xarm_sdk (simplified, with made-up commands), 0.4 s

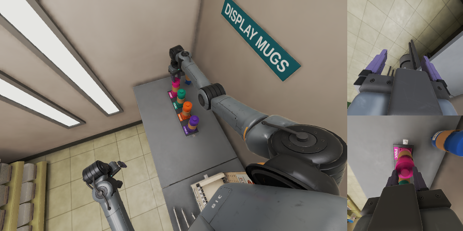R 625 -504 1016, 0 0 -100, -20 -98 0, 41. L 432 167 969, 0 0 -100, 0 -100 0, 94. Base. Head -46 65. Camera 202 -43 1737, 29 -30 -91, -72 -70 0
right.set_servo_cartesian([625.0, -504.4, 1016.3, 180.0, 0.1, -11.8])
right.set_gripper_position(368)
left.set_servo_cartesian([431.9, 166.7, 969.4, -180.0, 0.0, 0.0])
left.set_gripper_position(850)
base.move(0.0, 0.0, 0.0)
head.move(-45.8, 65.2)

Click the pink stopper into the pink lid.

right.set_servo_cartesian([625.0, -504.3, 1025.5, 180.0, 0.1, -11.8])
left.set_servo_cartesian([432.0, 166.6, 969.4, -180.0, 0.0, 0.0])
head.move(-45.7, 65.2)
